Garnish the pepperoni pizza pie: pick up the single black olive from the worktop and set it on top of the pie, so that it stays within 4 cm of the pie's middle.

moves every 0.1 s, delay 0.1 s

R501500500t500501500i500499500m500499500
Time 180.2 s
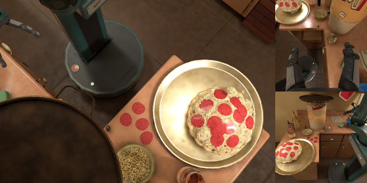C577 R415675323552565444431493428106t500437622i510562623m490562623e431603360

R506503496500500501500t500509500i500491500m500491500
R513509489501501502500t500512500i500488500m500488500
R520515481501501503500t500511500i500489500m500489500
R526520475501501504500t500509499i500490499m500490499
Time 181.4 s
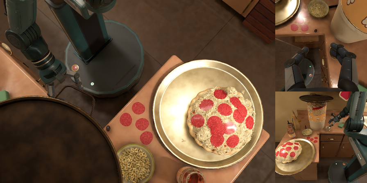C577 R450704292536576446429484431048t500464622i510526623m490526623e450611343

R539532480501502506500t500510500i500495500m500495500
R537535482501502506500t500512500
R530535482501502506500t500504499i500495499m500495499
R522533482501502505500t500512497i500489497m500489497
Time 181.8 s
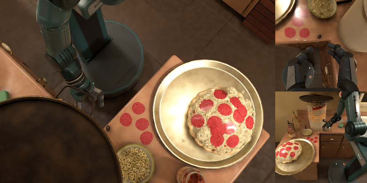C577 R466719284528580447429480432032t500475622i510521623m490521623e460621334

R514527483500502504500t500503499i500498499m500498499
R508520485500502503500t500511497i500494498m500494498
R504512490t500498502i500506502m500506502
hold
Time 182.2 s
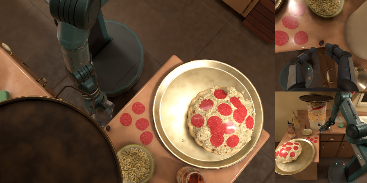C577 R471729278523582448428478434022t500481621i510517622m490517622e465629329

R499500499
hold
Ri500501500m500501500
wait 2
R498499501
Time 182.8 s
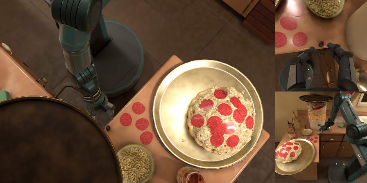C577 R471729277523582447428478434029t500478623i510521623m490521623e465630328

hold
hold
hold
R501504497
R502509493
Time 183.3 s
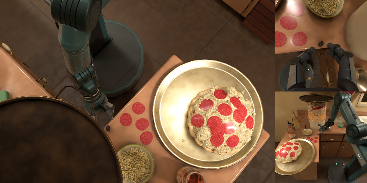C577 R470729277523582447428478434029t500478623i510522623m490522623e465630328

R503513491499500501500
R503515492
R502514494
R502511496
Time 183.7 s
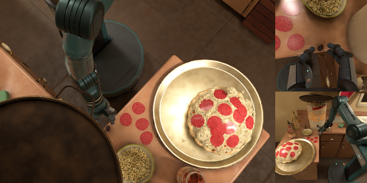C577 R472735273522582447429477434030t500478623i510522623m490522623e466637325

R501508498
R500505499
Rt500499500
Rt500508500i500491500m500491500
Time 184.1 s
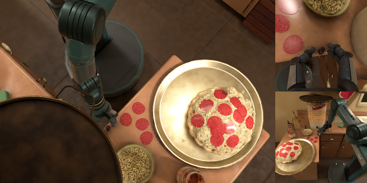C577 R473738273523582447429477434028t500479622i510522623m490522623e467639324

Rt500501500i500498500m500498500
R498503499t500504499i500496499m500496499
Rt500504499i500496499m500496499
hold
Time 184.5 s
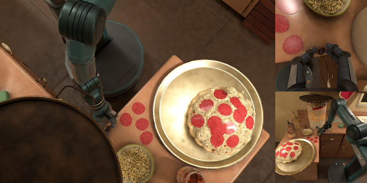C577 R473738272522582447428477434019t500483621i510517623m490517623e467639324

hold
hold
Rt500501501i500498500m500498500
Rt500501500
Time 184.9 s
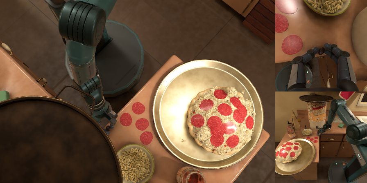C577 R473739272522582447429477434012t500487620i510514622m490514623e467639324

hold
Rt500502500i500498500m500497499
hold
hold
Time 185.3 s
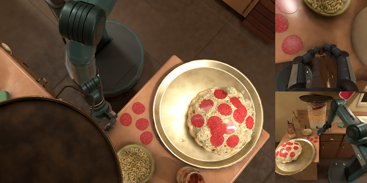C577 R473739272522582447429476434010t500488621i510512622m490514623e467639324

R499498501500499500500m500496499
R500495501t500502500
R502491502500498500500t500501500m500497500
R505487503500497500500t500502500
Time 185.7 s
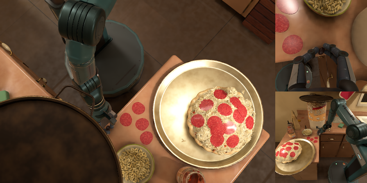C577 R473737272523582447429477433010t500488621i510511622m490514623e467637324

R510481503500496499500m500497499
R517477503500494499500
R525474504500493499500t500503499i500499500m500496499
R532473504500491499500
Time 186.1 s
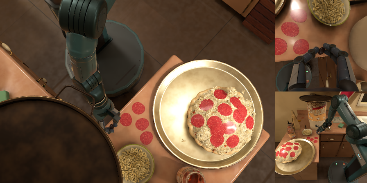C577 R479729273527582449434477428010t500488622i510511622m490513623e471629327

R538473504500490499500
R541475503500490499500
R544477503500490498500
R545480503500490498500
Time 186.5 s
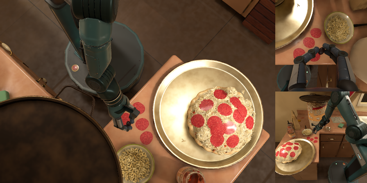C577 R496717275535581453445477419009t500488622i510510622m490514624e480621331

R546482503500490499500
R547483503500489499500
R547486503500489498500
R547487502500490498500
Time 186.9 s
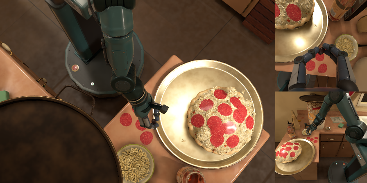C577 R518710276543581460458478412009t500488622i510510622m490514624e489618333

R548489503500490499500
R548491503500490499500
R548493503500490498500
R548494502500490498500
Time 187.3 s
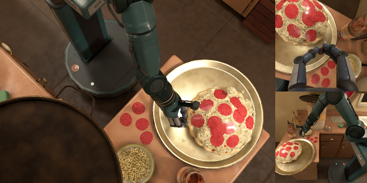C577 R539706277549580467472479406009t500488622i510510622m490514624e497619333

R549496503500490498500
R548498503500490498500
R544500503500491499500t500503499i500499500
R538502502499492499500t500504499m500495499
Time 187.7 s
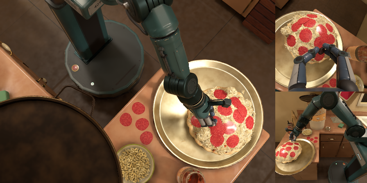C577 R563705278555580476488479403009t500488622i510510622m490514624e506626331

R529502502499494498500
R520502502500496499500m500495498
R509501501500498499500
R502500500t500503499m500495498
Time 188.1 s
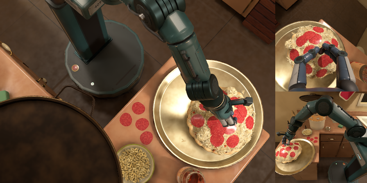C577 R573706279557579480494479402008t500489622i510509622m490514624e510631330

hold
hold
R496504501
R494509502
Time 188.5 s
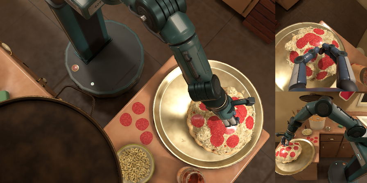C577 R573707279558579479494479402008t500489622i510509622m490514624e510632330

R495510501
R497509501
R498507501500499500500
R498505501t500502499m500497499
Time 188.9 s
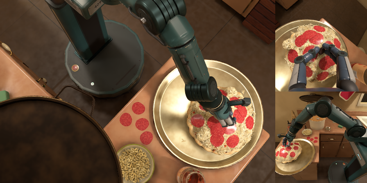C577 R572711279558579480494479402008t500489622i510509622m490514624e511633329

Rt500501500m500499500
Rt500499500i500501500m500501500
Rt500498500i500503500m500502500
Rt500496500i500504500m500503500
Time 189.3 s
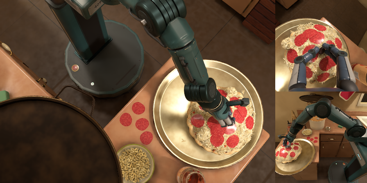C577 R572712279558579480495479402010t500488622i510509622m490515624e511634329

Rt500495500i500505500m500505500
Rt500495500i500506501m500503500
Rt500496500
hold
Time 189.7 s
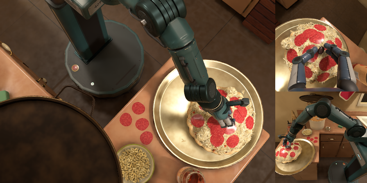C577 R572712279558579480495479402019t500483622i510515623m490518624e511634329

Ri500502500
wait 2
R498493501i500501500
R496486501t500496500i500505500m500503499
R491478503t500488500i500513500m500512499
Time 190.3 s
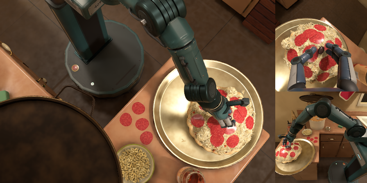C577 R572710280558579480495479402022t500481622i510518623m490519624e510632330

R486472505t500484500i500516500m500516499
R480469507i500513500
R474468508t500492500m500508500
R471469510
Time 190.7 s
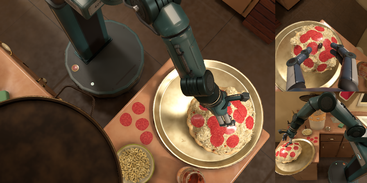C577 R565698282558579479495479402051t500467622i510532623m490532623e503621335

R471471510
R476478508
R482485506
R490492503
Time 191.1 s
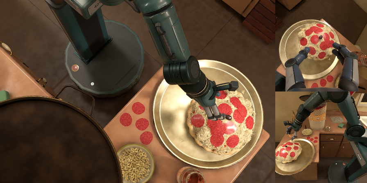C577 R555687286558579479495479402055t500465622i510534623m490534623e496613341

hold
hold
hold
hold
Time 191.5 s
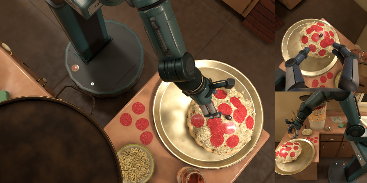C577 R553686286558579480495479402055t500464622i510534623m490534623e495612341

R498499501
hold
hold
hold
hold
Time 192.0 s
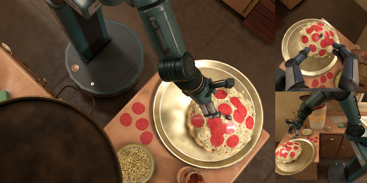C577 R553686286558579480495479402055t500464622i510534623m490534623e495612341

hold
hold
hold
hold
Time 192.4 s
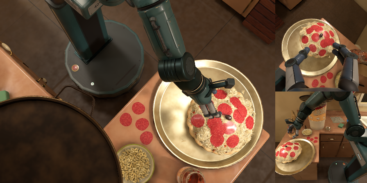C577 R553686286558579480495479402055t500464622i510534623m490534623e495612341

hold
hold
hold
hold
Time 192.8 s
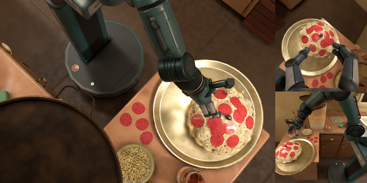C577 R553686286558579480495479402055t500464622i510534623m490534623e495612341

done
